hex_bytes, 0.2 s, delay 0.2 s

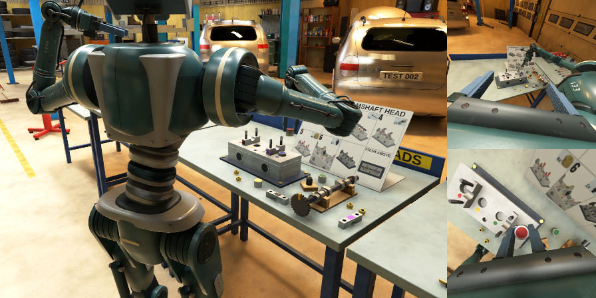R 247 366 1205, -1 97 23, 100 1 -1, 28. L -329 22 1158, 94 31 16, 17 0 -99, 110. Base. Camera 554, 0 35 94, 100 1 0

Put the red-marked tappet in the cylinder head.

9CC69187988783A684D4F800800800800800800000800800800
